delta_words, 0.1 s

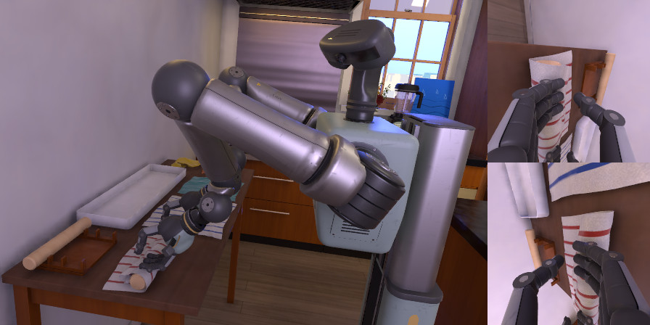R -186 475 952, -72 68 11, 68 73 -9, 14, tips 0 -16 145, 23 15 147, 0 15 147, -23 14 146. L -208 475 782, -73 67 11, -67 -74 9, 14, tips 0 17 145, 23 -15 146, 0 -15 146, -23 -15 146. Base. Camera 545, 2 27 96, 100 -8 0

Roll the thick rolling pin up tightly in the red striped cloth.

R left 10 away 2 tipleft 1 open 1t500500500i500500499m500500499r500500500 L left 9 up 1 away 1 tipleft 1 open 1t500500501i500500500m500500500r500499500 B500500500
